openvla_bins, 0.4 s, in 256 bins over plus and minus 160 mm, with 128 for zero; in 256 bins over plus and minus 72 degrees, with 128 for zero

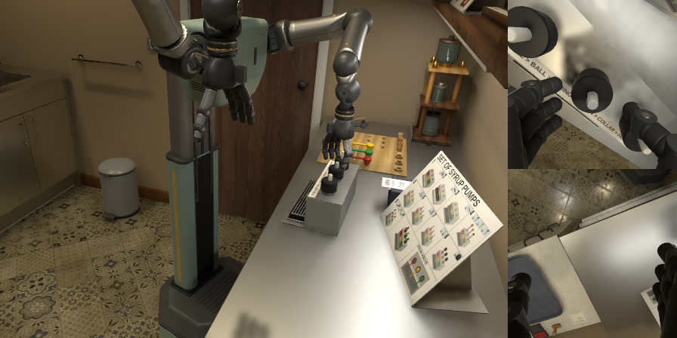R -68 -95 875, -3 89 45, 58 -35 74, 126, tips 0 -75 145, 23 74 147, 0 74 147, -23 74 147. L 279 -32 1361, -4 89 45, 30 44 -85, 63, tips 0 41 145, 23 -39 146, 0 -40 147, -23 -40 147. Base. Camera 1626, 3 -90 -44

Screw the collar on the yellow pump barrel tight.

128 128 128 128 128 128 255 128 128 128 128 128 128 128 128 128 128 128 128 128 131 130 130 75 102 128 128 128 128 128 128 128 128 128 128 128 128 128 128 128 128
